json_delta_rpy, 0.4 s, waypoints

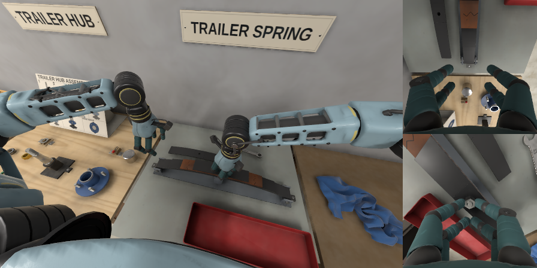R 366 -13 136, 0 0 -100, 75 -66 0, 13, tips 19 -14 130, 19 15 131, -19 8 128, -19 -7 128. L 376 259 210, 0 0 -100, -100 0 0, 57, tips 19 37 131, 19 -36 131, -19 -36 131, -19 37 131. Base. Camera 130 20 610, 63 15 -76, 23 -97 0

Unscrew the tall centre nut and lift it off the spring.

{"right": {"position": {"x": 18.5, "y": -4.5, "z": 0.5}, "rotation": {"roll": 0.1, "pitch": 0.1, "yaw": 62.9}, "grip": 0.00, "thumb": {"thumb_x": 0.0, "thumb_y": 6.9, "thumb_z": -3.0}, "index": {"index_x": 0.0, "index_y": -13.9, "index_z": -6.0}, "middle": {"middle_x": 0.0, "middle_y": -6.1, "middle_z": -2.6}, "ring": {"ring_x": 0.0, "ring_y": 5.8, "ring_z": -2.4}}, "left": {"position": {"x": 0.4, "y": 0.1, "z": 0.1}, "grip": 0.52, "thumb": {"thumb_x": 0.0, "thumb_y": 1.0, "thumb_z": 0.5}, "index": {"index_x": 0.0, "index_y": -0.4, "index_z": 0.0}, "middle": {"middle_x": 0.0, "middle_y": -0.4, "middle_z": 0.0}, "ring": {"ring_x": 0.0, "ring_y": 0.4, "ring_z": 0.0}}, "base": {"forward": 0.1, "left": 0.1, "turn_left": 0.0}}
